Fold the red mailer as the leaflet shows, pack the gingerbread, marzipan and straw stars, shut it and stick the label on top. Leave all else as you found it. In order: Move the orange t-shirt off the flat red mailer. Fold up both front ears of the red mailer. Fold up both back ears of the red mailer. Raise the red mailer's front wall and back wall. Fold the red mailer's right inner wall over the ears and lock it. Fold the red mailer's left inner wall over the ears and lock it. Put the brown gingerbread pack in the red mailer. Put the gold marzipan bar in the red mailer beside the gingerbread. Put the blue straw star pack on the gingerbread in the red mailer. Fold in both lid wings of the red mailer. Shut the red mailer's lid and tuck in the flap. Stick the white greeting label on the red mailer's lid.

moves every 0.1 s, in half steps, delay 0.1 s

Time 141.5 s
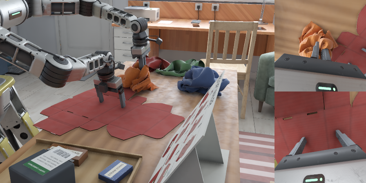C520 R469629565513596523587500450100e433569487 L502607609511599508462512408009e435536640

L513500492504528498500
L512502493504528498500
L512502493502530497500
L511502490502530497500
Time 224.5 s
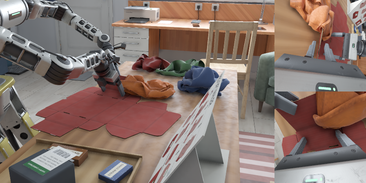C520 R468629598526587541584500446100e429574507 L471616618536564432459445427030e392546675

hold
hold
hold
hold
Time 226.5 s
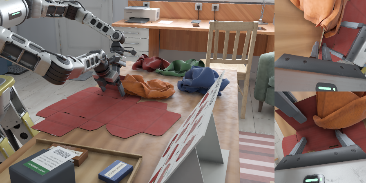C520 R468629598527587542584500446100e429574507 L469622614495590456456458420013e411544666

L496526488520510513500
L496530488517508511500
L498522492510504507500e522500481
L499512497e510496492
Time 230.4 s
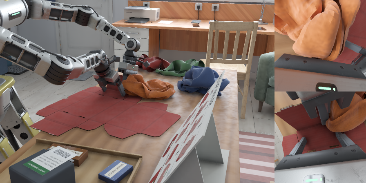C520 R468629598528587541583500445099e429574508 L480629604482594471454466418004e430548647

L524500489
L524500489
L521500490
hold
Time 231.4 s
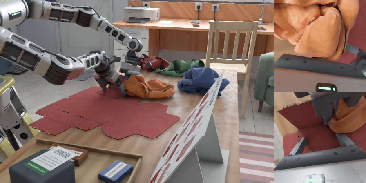C520 R469629598528586542583500445099e429574507 L481630602481594471453466419005e431549644

R490538501 L510500499502508494500
L508498498
R491540499
L510500499
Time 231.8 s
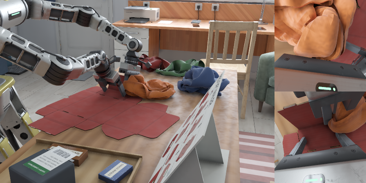C520 R469629598528586542583500445099e429574507 L481629602481595474448468421004e432549644

hold
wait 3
R502502501500500500500 L502504501500500500500
hold
hold
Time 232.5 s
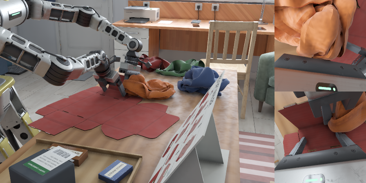C520 R469628598528586542583500444100e429574507 L481629602481594473448467421005e432549644

hold
hold
hold
hold
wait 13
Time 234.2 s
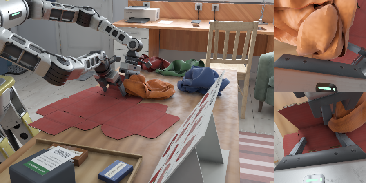C520 R469628598529586542583500444100e429574507 L482629602481594473448467421004e432548644

hold
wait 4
R501508503
R502512504
R503516507
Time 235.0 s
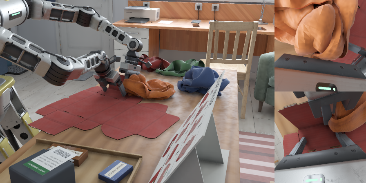C520 R469629598528586542583500444100e429574507 L481629602481594473448467421004e432548644

R504520508
R502502501 L502502501
hold
hold
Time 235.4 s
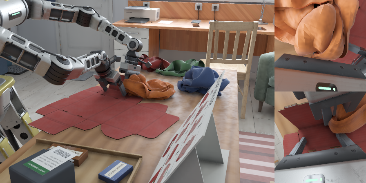C520 R469628598528586542583500445100e429574508 L482629602481595473448467421005e432548644

hold
hold
L498502503500500500508
L497500505499500497500
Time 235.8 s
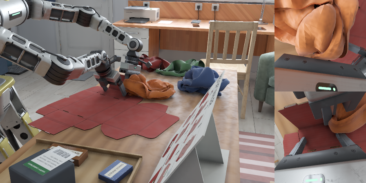C520 R469628598528586542583500445100e429574508 L482629603481594473448467421009e432548644

R502508501 L496498502
R502512504
R504514505
R504518505
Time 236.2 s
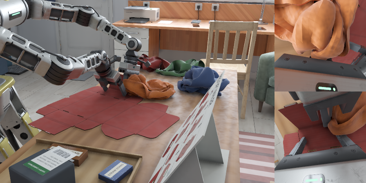C520 R470628599528586542583500445100e429574508 L481629603482595473448468421013e431548645

hold
hold
L502502501
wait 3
R503520502
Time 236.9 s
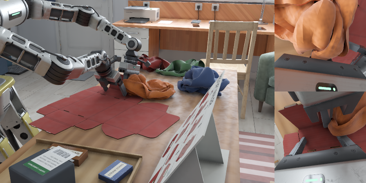C520 R470629599528586543583500445100e429574509 L481629603482595473448468421013e431548645

R503522502
R505524503
R505526503
hold
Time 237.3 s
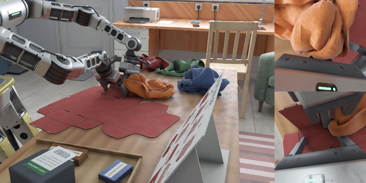C520 R470629599528586543583500445100e429574509 L481629603483595473448468421013e431548645

hold
hold
R505526503
R505528503
hold
R505530503
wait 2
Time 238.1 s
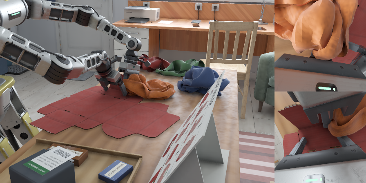C520 R470629600528586543583500445100e429574510 L481629603483595473448468421013e431548645

hold
L500502500499500502494
hold
hold
L497500493
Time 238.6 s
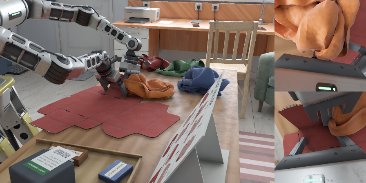C520 R470629600528586543583500445100e429574510 L481629604483595473448468421005e431548645

hold
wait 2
L501502491
L506502487
L510500485
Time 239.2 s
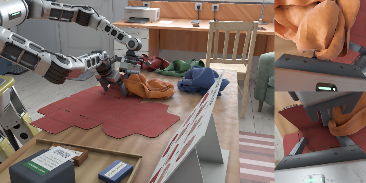C520 R470629600528586543583500445100e429574510 L482629604483595474448469421005e431548645

L511500483
L511500483
L512500482
R501530503 L515500481
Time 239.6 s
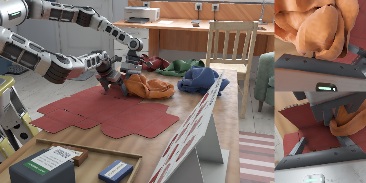C520 R471629600529586543583500444100e429574510 L483629603482595474448469421006e432549643

L515500481
L515500481
L518498480
L518498480
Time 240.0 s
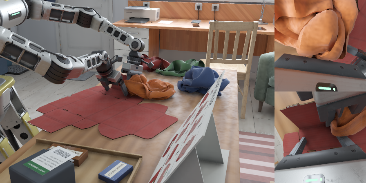C520 R471629600530585543583499444099e429574510 L484629602481595474448468421006e433549641

L520498480
L522498481
L524498482
L524498482
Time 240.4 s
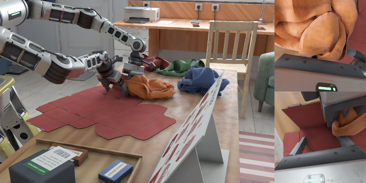C520 R472629599530585543582500443098e429574510 L485630601480595474448468421006e434550638

L526498482
L526498482
L528498483
L528498483
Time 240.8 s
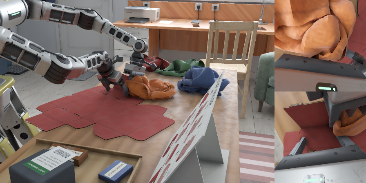C520 R472629599530585543582500443099e429574510 L487630599479594474448467421006e435551636

L530498484
L530498484
L530498484
L529498485
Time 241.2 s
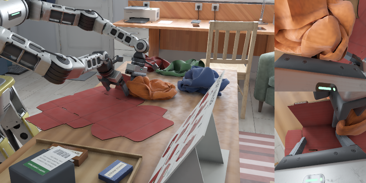C520 R473629600530585544582500443099e429574510 L488630598478594474447467422007e436551633

hold
hold
L524498489
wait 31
R484528502 L521498490497496493506
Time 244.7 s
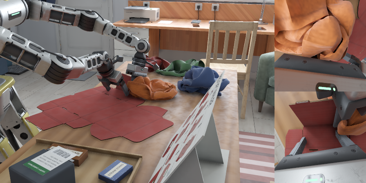C520 R473629600530585543582500443099e429574510 L489630597478594474447467422007e437552631

R488518500 L512498496498498496500
R492506495 L503502502501500498500
R490492486 L497502505
R481476478 L498502503501500498500
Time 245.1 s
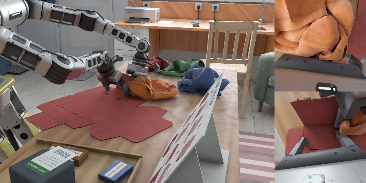C520 R472628599529586543583500444100e429574509 L489629597478594474447466422013e437552631

R466454464 L498500506499508497500
R454448453 L499498509501518496500
R468466465 L498496511502522494500
R489488488 L495496511500520493500
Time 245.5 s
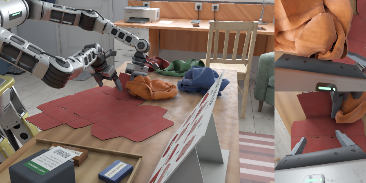C520 R464620591528586542583500445100e431574499 L489629598478595476440467427013e437551632

L486496522501514496500e491484528
L477496528
L482498520
hold
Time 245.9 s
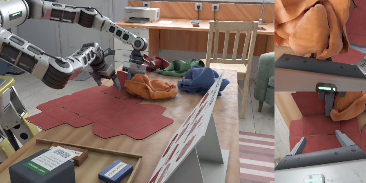C520 R464619591528586542583500445100e431574497 L485628603478595478433469432013e435548638

L499502502
L500502500500500500494
L500502500500500500494
hold
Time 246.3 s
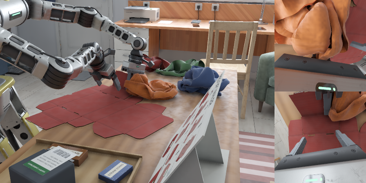C520 R464619591528586542583500445100e431574497 L485628603478595478433469432005e434548639

hold
L500500500501500498495
hold
hold
hold
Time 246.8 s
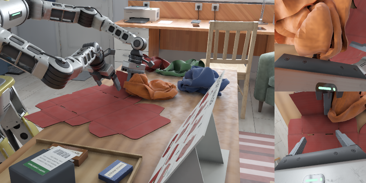C520 R464619591528586542583500445100e431574497 L485628603478595478434469432003e434548639

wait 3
R498500496500496500500 L499502502501498498500
R495500489499492502500 L498502503501496498500
R494502487499490502500 L495502504502492497500
R493502488497488501497 L491502503504488493500
R492502490497488501500e505490489 L488500504504484493500
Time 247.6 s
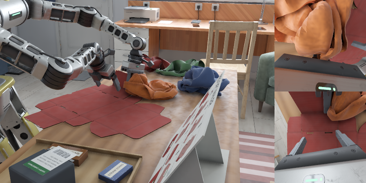C520 R463619589526587543586500449100e431573495 L484628604479595479436470430003e434548640

R495500489497490501500 L485500505504480493500
R496500488499490502500 L483502503507478493500
R493500488499488502500 L482502502508478491500
R493500488497490501500 L482500502508478491500
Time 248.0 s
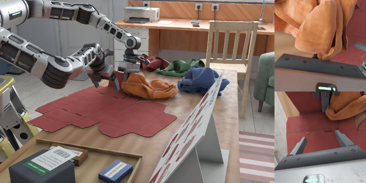C520 R462619586522587543590500456097e432572493 L481628605486597481445476420003e430545646

R495502489497490501497 L481500504507476493500
R495502489499490502500 L480502501509476494500
R495502489499490502500 L481502500509476494500
R493500488497488501500 L483502501509478494500
